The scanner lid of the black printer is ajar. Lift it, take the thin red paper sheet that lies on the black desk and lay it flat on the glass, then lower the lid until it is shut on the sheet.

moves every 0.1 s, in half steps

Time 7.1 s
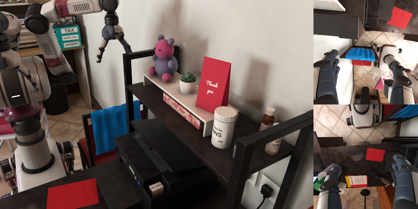C530 R367606457500600500588500548126t500425645i523574647m500574647r477574647e290567458 L451599525500600500412500452126t500576645i523426647m500426647r477426647e373558526

hold
R495496497 L491502496500502506500
R486488493 L475508492500506516500
R476480487 L456514488499510527500
R469476483 L442518483499514535500
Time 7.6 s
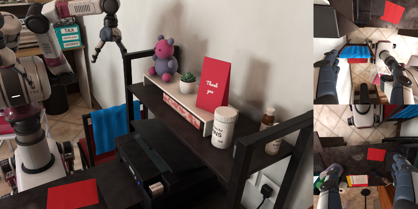C530 R364603455500600500588500548126t500425645i523574647m500574647r477574647e288567458 L444601523486599500411487457126t500576645i523426647m500426647r477426647e374557526

R466472480 L440522476499518537500
R464470480 L442526467501522537500
R462468479 L454530456501530531500e511510479
R462468479 L470532444500536525500
R462470479 L481534433500542518500
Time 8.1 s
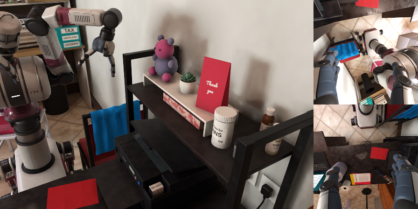C530 R354595450500600500588500548126t500425645i523574647m500574647r477574647e281565457 L431609512461591509409463481126t500576645i523426647m500426647r477426647e376559523

R464472480 L490536426501546512500
R469474483 L494534425500548510500
R476478485 L495532429500546508500
R484488492 L497530439498540509500e525512485
R493496498 L498526449498532507500e525508492
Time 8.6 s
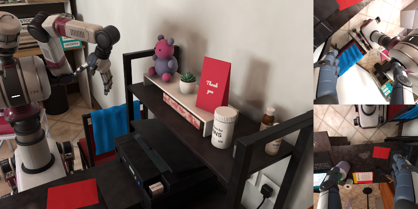C530 R347590446500600500588500548126t500425645i523574647m500574647r477574647e276565457 L430617495460588526412455517126t500576645i523426647m500426647r477426647e381564515

L498516467499520504500e515506494
hold
L500500498500502500500
L500500500
hold
L502502500
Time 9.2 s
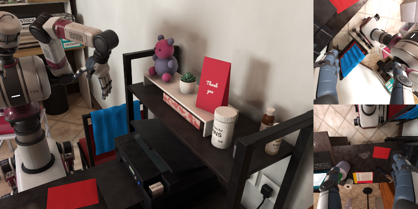C530 R347589446500600500588500548126t500425645i523574647m500574647r477574647e276564457 L430618492461587529414454523126t500576645i523426647m500426647r477426647e383565514

L504508501505502497500
R500498500 L511520501513508495500e508508492
L518536500522514490500e515514486
L529548499530520486500e519520479
L536554495536528481500e522526472
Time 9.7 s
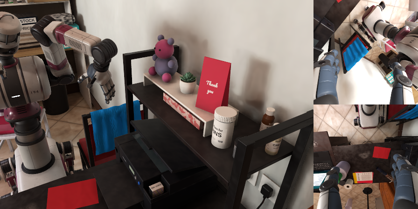C530 R347589446500600500588500548126t500425645i523574647m500574647r477574647e276565457 L434625492470584545413456524126t500576645i523426647m500426647r477426647e386568511

L545558489538536478500e525532467
L552564479537542474500e528538464
L561568462534548471500e528544462
L563570445529556468500e525548461
L561568429523560469500e528550464
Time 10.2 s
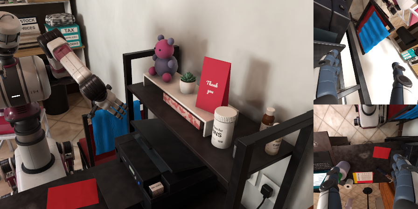C530 R347589446500600500588500548126t500425645i523574647m500574647r477574647e276564457 L449642485512567573418466545126t500576645i523426647m500426647r477426647e394579502

L554568412516562471500e527552467
L549566397508562473500e523552469
L536564390501562477500e520548472
L524558389495558481500e519544479
L513552394492552483500e518540483
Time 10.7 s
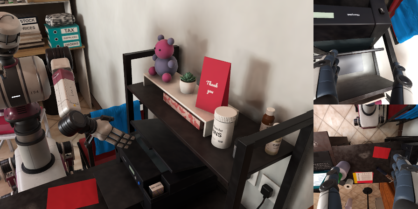C530 R347589446500600500588500548126t500425645i523574647m500574647r477574647e276565457 L461658459562554557446478581126t500576645i523426647m500426647r477426647e400592494

L507542403489544488500e515534486
L500534418489536490500e512530489
L497522437490526492500e506522492
L496518460493518496500e507514496
L499508478496510499500
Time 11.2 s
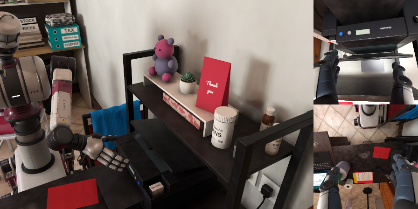C530 R347589446500600500588500548126t500425645i523574647m500574647r477574647e276565457 L461666440579552533468488594126t500576645i523426647m500426647r477426647e403600490

hold
hold
hold
hold
L507506502497512495500
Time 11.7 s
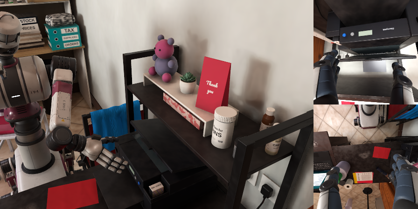C530 R347589446500600500588500548126t500425645i523574647m500574647r477574647e276565457 L461666438580552530471489595126t500576645i523426647m500426647r477426647e403600491

L512512505491526488500
L515520509487538481500
Re500500500 L517524510484546477500e487454522
L521526511482550478500e493464520
L526526512483550480500
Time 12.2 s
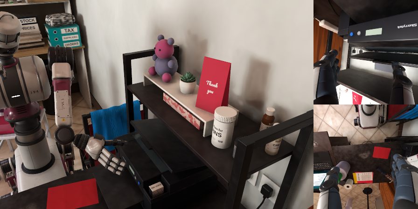C530 R347589446500600500588500548126t500425645i523574647m500574647r477574647e276565457 L466671439592539495504503600126t500576645i523426647m500426647r477426647e401590495

L532524513485542483500
L538522511488532486500
L546516511494520491500
L551510514497510497500
L546496511
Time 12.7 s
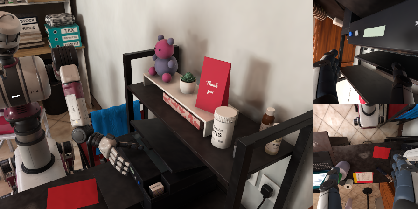C530 R347589446500600500588500548126t500425645i523574647m500574647r477574647e276564457 L477676442591528468530510595126t500576645i523426647m500426647r477426647e405591497

L540488511
L529476507
L522464507
L518450508
L521440509
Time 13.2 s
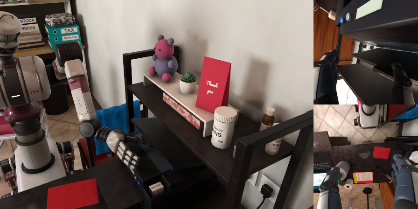C530 R347589446500600500588500548126t500425645i523574647m500574647r477574647e276564457 L484669444591528469530511595126t500575645i523426647m500426647r477426647e408587501

L524436513
L526438512
L526440514
L524444515
L524452513
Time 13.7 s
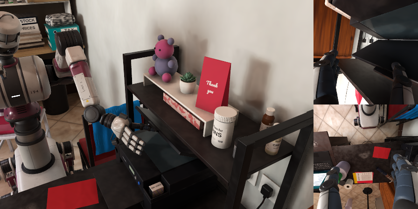C530 R347589446500600500588500548126t500425645i523574647m500574647r477574647e276564457 L489654447591528468530511595126t500575645i523426647m500426647r477426647e407577509

L519460510
L514472507
L510482506t500501500
L505490505
L502496501
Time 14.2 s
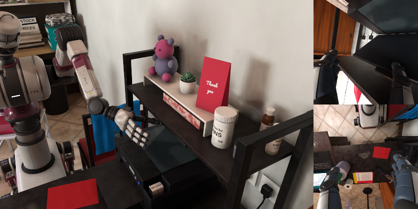C530 R347589446500600500588500548126t500425645i523574647m500574647r477574647e276564457 L493647449591528468530511595126t500575645i523426647m500426647r477426647e407574513

hold
Lt500502499
L498498500t500497499i500504500m500504500r500504500
L486498493t500489499i500512500m500512500r500512500
L468496485i500512500m500512500r500512500
L445500479t500490500i500511500m500511500r500511500
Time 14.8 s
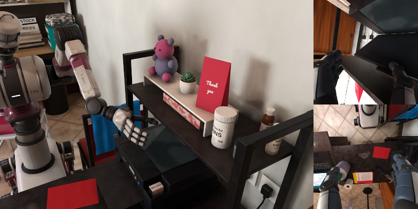C530 R347589446500600500588500548126t500425645i523574647m500574647r477574647e276564457 L490647448591527468530511595113t500567645i523436647m500436647r477436647e405574512

L428504477500500502500t500492500i500511500m500511500r500511500e460492487
L417504480502496510500t500493500i500511500m500511500r500511500e455486495
L412502487503492520500t500494500i500511500m500511500r500511500e454478505
L416492492502486533500t500493500i500511500m500511500r500511500e464470521
L421488499503480545500t500493500i500511500m500511500r500511500e490470535
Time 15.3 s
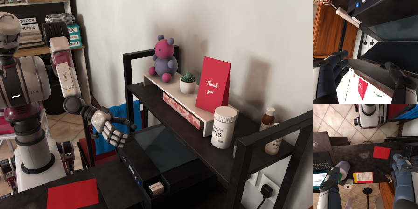C530 R347589446500600500588500548126t500425645i523574647m500574647r477574647e276565457 L469647444588540474523513596088t500557646i523452647m500452647r477452647e394569512

L428484501503478555500t500491500i500511500m500511500r500511500e525474550
L433482504505476561500t500491500i500511500m500511500r500511500e552484551
L435478504503476563500t500490500i500505500m500505500r500505500e566498543
L435478506504474565500t500490500i500505500m500505500r500505500
L438480507504474565500t500490500
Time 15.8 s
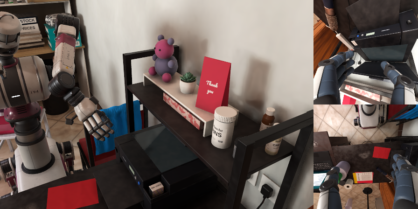C530 R347589446500600500588500548126t500425645i523574647m500574647r477574647e276565457 L450643445560580492495514599065t500546646i523464647m500464647r477464647e405566523

L439480505506474565500t500490500
L440480507506474565500t500498499i500503499m500503499r500503499
L440482507505474563500t500490498i500507499m500507499r500507499
L442484508503474563500t500498499i500501500m500501500r500501500
L442484508503474563500t500490499i500503500m500503500r500503500
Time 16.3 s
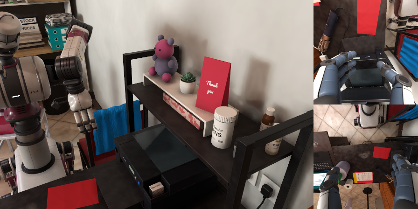C530 R347589446500600500588500548126t500425645i523574647m500574647r477574647e276565457 L432638447508600504468499595048t500535645i523469646m500469646r477469646e416572523

L440484509506474565500t500500501i500497500m500497500r500497500
L440486509506472565500t500501500i500497500m500497500r500497500e552538502
L440486509506472565500
L443488510505474563500t500502500
L445496510506476556500
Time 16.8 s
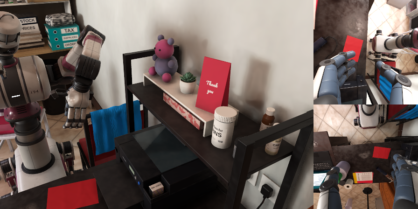C530 R347589446500600500588500548126t500425645i523574647m500574647r477574647e276564457 L414634449453588503456473585051t500535645i523466646m500466646r477466646e428580526

L451506508504480549500
L462524505502486533500
L474544504502492516500
L484562502501500498500
L492576500501506485500
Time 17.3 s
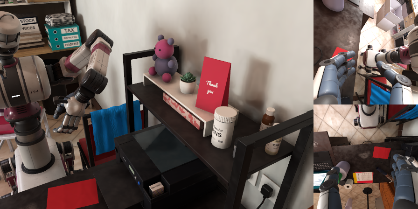C530 R347589446500600500588500548126t500425645i523574647m500574647r477574647e276564457 L404641450434575500455461580052t500536645i523466646m500466646r477466646e434585529

L496582499499508478500
L498584499498510476500
L498584499498510476500
L498584499498510476500e491506480
Re500506494 L498582499498510476500
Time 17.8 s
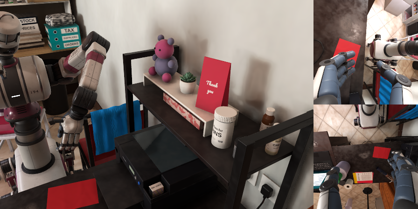C530 R347589446500600500588500548126t500425645i523574647m500574647r477574647e276564457 L404664450451587504455471585052t500536645i523466646m500466646r477466646e431586523

L496582499498508476500
L496584499498508476500
L496582499496510476500
L496582501498510476500
L498584499498510476500
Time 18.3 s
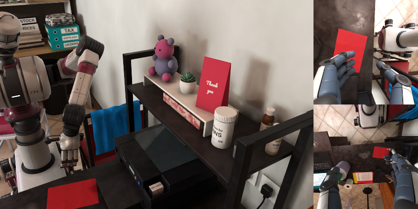C530 R347589446500600500588500548126t500425645i523574647m500574647r477574647e276565456 L403686450471595505458482589052t500536645i523466646m500466646r477466646e426588514

L497584497498510476500
L496584499498510476500
L496580501496508476500
L496574501497508478500
L496562499498506482500
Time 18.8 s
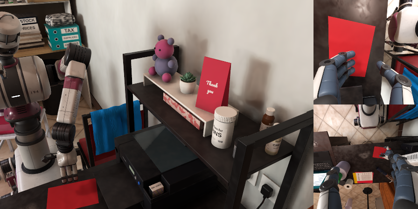C530 R347589446500600500588500548126t500425645i523574647m500574647r477574647e276565456 L403706450490599505462491592052t500536645i523466646m500466646r477466646e414592501

L496548499499506486500
L498528500
hold
hold
hold
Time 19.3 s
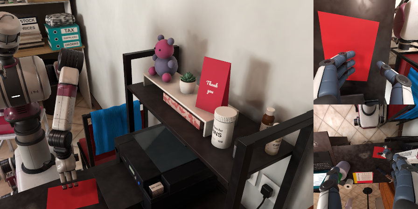C530 R347589446500600500588500548126t500425645i523574647m500574647r477574647e276565456 L402714450498600505465495593052t500536645i523466646m500466646r477466646e410594497

Le509502504
Le529512509
Le551526516
Le563536521
Le561540522
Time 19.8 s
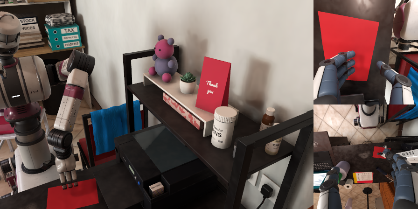C530 R347589446500600500588500548126t500425645i523574647m500574647r477574647e276565456 L402714450498600505465495593052t500536645i523466646m500466646r477466646e419598500

Le564548525
Le560552524
Le558562525
L500502500e549562523
L500512500e530550511
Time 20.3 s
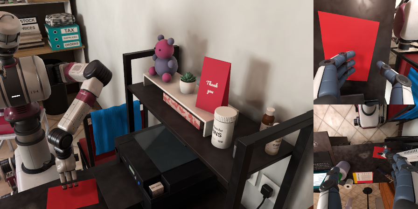C530 R347589446500600500588500548126t500425645i523574647m500574647r477574647e276565456 L402714450498600505465495593052t500536645i523466646m500466646r477466646e434613506

L500526500
L500534500
L500532502500498500500
L500524502
L499518502
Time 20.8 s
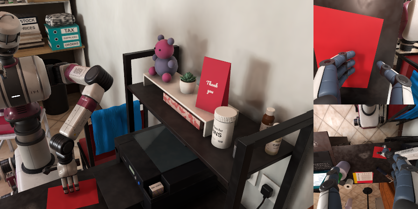C530 R347589446500600500588500548126t500425645i523574647m500574647r477574647e276565456 L403722450498600505464495593052t500536645i523466646m500466646r477466646e435618505

L490510509
L483506521500496500500
L473506532500494500500
L466506539500494500500e501490504
L463506542500492498500e499490502
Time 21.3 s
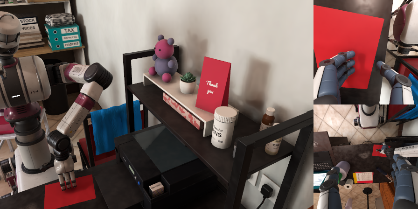C530 R347589446500600500588500548126t500425645i523574647m500574647r477574647e276565456 L397722456499600503460497592052t500536645i523466646m500466646r477466646e434616506

L463508542495492497500r500500501
L465510542488492495500m500500501
L468512539481494490500i500500501
L474516535471496484500e478480485
L477520532465496482500e483502482
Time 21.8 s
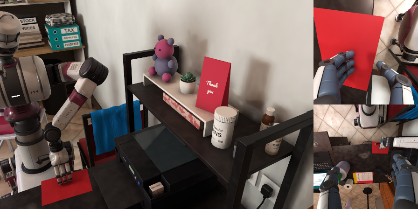C530 R347589446500600500588500548126t500425645i523574647m500574647r477574647e276565456 L389724465509598483456519588054t500536645i523464647m500464647r477465647e430609504

L478522528462496481500i500502500r500502500e490530478
L479522524460496479500m500502500
L480520519460496479500m500503500
L482518517462498481500i500504499
L487516514467498483500m500503499r500503499
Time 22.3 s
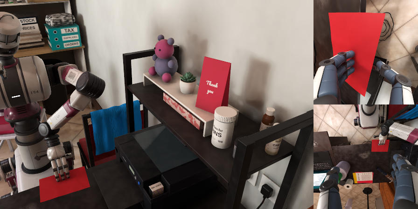C530 R347589446500600500588500548126t500425645i523574647m500574647r477574647e276565456 L385728469527583451460556573053t500536645i523465647m500465647r477465647e427622497

L490510511472498486500m500503499r500503499
L497498503476498485500i500503500m500503499r500503499
L503484495476500485500i500501500
L506476492476500485500i500499500m500499500r500499500
L506474492476500487500
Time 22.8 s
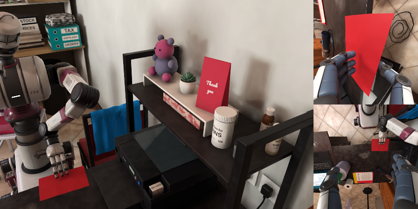C530 R347589446500600500588500548126t500425645i523574647m500574647r477574647e276565456 L385724468537566434468575557051t500536645i523467646m500467646r477467646e421632491

L505484495484500492500
hold
hold
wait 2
Lt500482500i500509501m500509501r500509501
Li500516496m500516496r500516496
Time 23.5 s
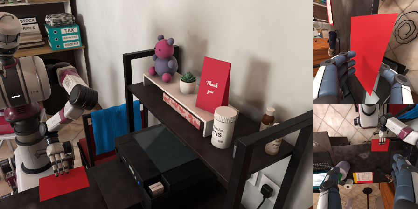C530 R347589446500600500588500548126t500425645i523574647m500574647r477574647e276565456 L386723468538562431470579554042t500530645i523470647m500470647r477470647e419633490

Li500516496m500516496r500516496
Li500516495m500516495r500516495
Li500514496m500515495r500514496
Li500513496m500514495r500513496
Li500512496m500513495r500512496
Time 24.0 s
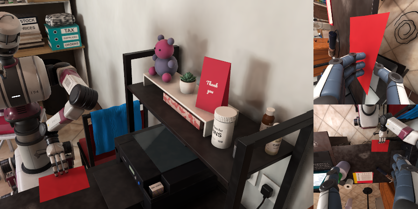C530 R347589446500600500588500548126t500425645i523574647m500574647r477574647e276565456 L386723468538562431470579554007t500518645i523492640m500493639r477492640e419633490

Li500512496m500512495r500512496
Li500511496m500511496r500511496
Li500510496m500510496r500510496
hold
hold
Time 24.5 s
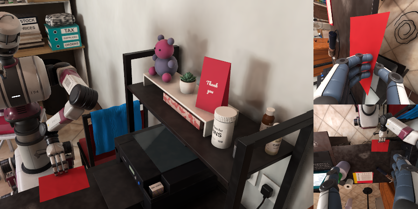C530 R347589446500600500588500548126t500425645i523574647m500574647r477574647e276565456 L386723468538562431470579554000t500519645i523506635m500505635r477506635e419633490

hold
L500488500
L501474498
L504462493
L511452485502502500500
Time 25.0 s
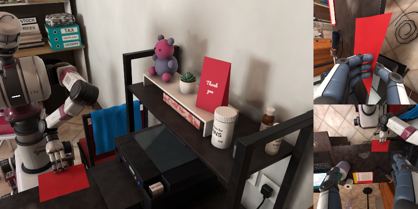C530 R347589446500600500588500548126t500425645i523574647m500574647r477574647e276565456 L386717467538562431470579554000t500519645i523507635m500505635r477507635e420629491

L518444473502504500500
L528440462504508501500
L534440454505508503500
L538438447505510503500
L539436443504510501500
